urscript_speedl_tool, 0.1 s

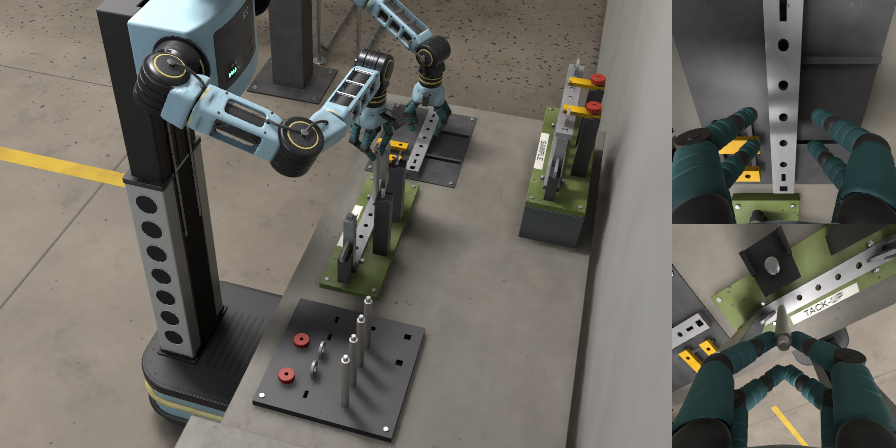R 82 1151 1497, -1 100 -3, -71 -3 -71, 9, tips 19 -13 130, 19 12 131, -19 5 128, -19 -5 128. L 242 1268 1757, 0 100 0, 95 0 -32, 50, tips 18 33 131, 19 -33 131, -19 -33 131, -19 33 131. Base. Camera 1319, 0 68 73, 100 0 0

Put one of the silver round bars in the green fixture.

speedl(in_tool([0.003, 0.000, 0.029, 0.00, 0.00, 0.00]), a=5) # right
rq_move(255) # right
set_thumb([0.000, 0.000, 0.000]) # right
set_index([0.000, 0.000, 0.000]) # right
set_middle([0.000, 0.000, 0.000]) # right
set_ring([0.000, 0.000, 0.000]) # right
speedl(in_tool([0.000, 0.000, 0.000, 0.00, 0.00, 0.00]), a=5) # left
rq_move(141) # left
set_thumb([0.000, 0.000, 0.000]) # left
set_index([0.000, 0.000, 0.000]) # left
set_middle([0.000, 0.000, 0.000]) # left
set_ring([0.000, 0.000, 0.000]) # left
set_base([0.000, 0.000, 0.00])
